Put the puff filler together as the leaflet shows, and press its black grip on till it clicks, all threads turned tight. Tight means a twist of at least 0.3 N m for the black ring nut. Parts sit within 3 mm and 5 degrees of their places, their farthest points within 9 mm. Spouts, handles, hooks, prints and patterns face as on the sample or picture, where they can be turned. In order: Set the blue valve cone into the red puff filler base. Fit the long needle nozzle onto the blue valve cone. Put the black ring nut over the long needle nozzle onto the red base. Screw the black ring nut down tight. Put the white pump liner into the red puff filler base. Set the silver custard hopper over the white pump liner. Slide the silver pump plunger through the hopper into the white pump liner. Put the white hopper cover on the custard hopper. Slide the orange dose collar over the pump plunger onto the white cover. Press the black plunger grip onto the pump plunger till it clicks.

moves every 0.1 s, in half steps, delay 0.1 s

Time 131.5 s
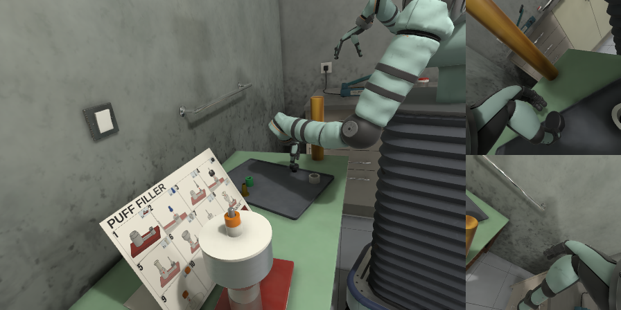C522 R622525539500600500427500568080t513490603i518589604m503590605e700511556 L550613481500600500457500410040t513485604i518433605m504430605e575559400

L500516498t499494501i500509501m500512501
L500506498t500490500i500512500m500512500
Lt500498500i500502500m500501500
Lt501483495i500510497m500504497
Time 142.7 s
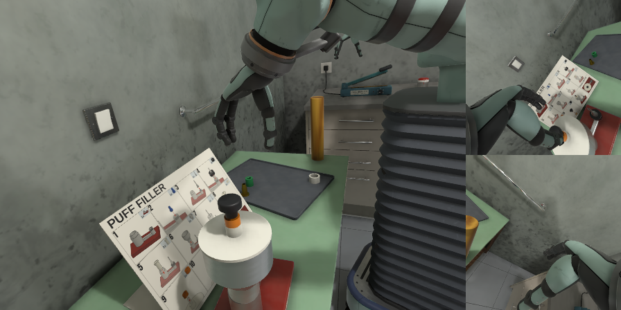C522 R622525538500600500427500568080t513490603i518589604m503590605e699511556 L504534339499600498576500435058t513496604i517425605m504426605e590511323

hold
hold
hold
hold
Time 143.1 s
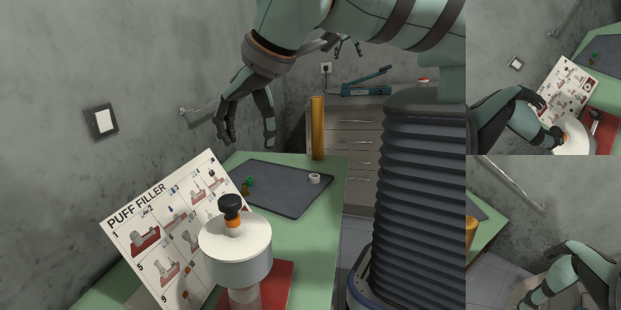C522 R622525538500600500427500568080t513490603i518589604m503590605e699511556 L504534339499600498576500435058t513496604i517425605m504426605e590511323

done
